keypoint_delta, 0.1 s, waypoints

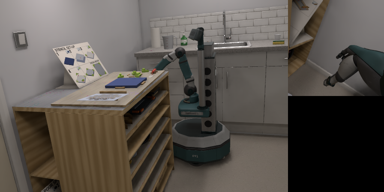R -154 677 2247, -21 97 -11, -93 -16 34, 57, tips 15 -2 125, 15 96 126, 6 43 74. Base. Camera 1227, -3 28 96, 100 9 0

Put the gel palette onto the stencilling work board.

R505628503501498481493499497t500496500i500504499m500500499 B500500500
